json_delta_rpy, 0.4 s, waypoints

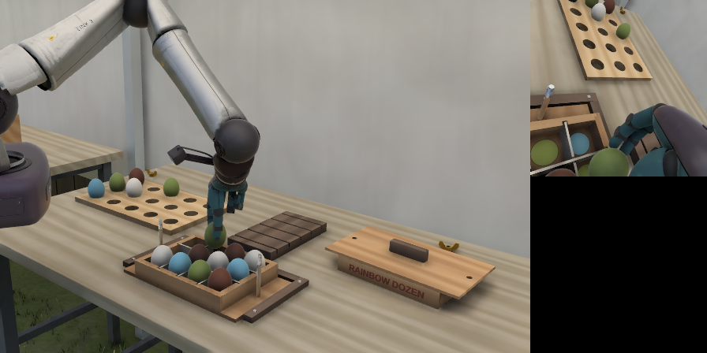R 461 -11 87, -7 1 -100, 24 97 0, 38, tips 15 20 124, 24 72 125, 6 72 125, -10 43 56, -22 42 51. Base. Camera 153 -1003 515, 37 88 -29, 93 -37 3

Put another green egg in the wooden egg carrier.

{"arm": {"position": {"x": 0.8, "y": -1.6, "z": -30.9}, "grip": 0.24, "thumb": {"thumb_x": 1.3, "thumb_y": 11.8, "thumb_z": -1.8}, "index": {"index_x": -0.8, "index_y": -6.0, "index_z": -1.0}, "middle": {"middle_x": 0.0, "middle_y": -5.7, "middle_z": -1.4}, "ring": {"ring_x": -0.3, "ring_y": -0.6, "ring_z": 0.0}, "little": {"little_x": 0.6, "little_y": -0.4, "little_z": 0.4}}}
